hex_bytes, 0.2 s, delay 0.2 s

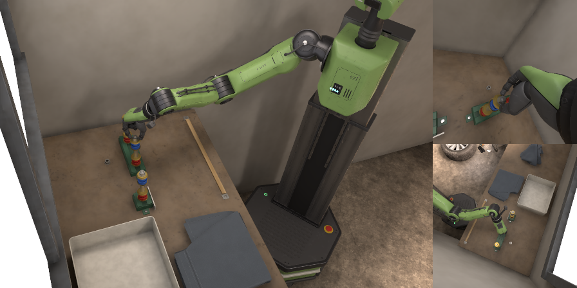R -159 1129 1062, 2 100 -1, -92 2 40, 10, tips 10 29 125, 22 64 126, 7 46 69, -10 42 62. Base. Camera 2109, 8 73 68, 99 -11 0

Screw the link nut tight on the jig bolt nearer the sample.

800800800800800800FFF8628737FF7BE78E7E5800800800800800800800800800
